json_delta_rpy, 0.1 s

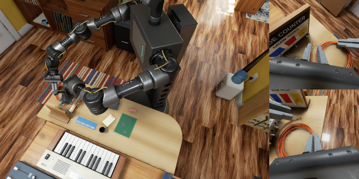R 719 -32 21, 21 65 -73, 95 -31 0, 4. L 682 80 45, 64 -6 -77, -10 -99 0, 20. Base. Camera 378 671 1054, -18 -46 -87, -95 30 3

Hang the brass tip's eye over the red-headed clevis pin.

{"right": {"grip": 0.00}, "left": {"position": {"x": 0.7, "y": 0.6, "z": -2.1}, "rotation": {"roll": -0.5, "pitch": 0.0, "yaw": -0.4}}}
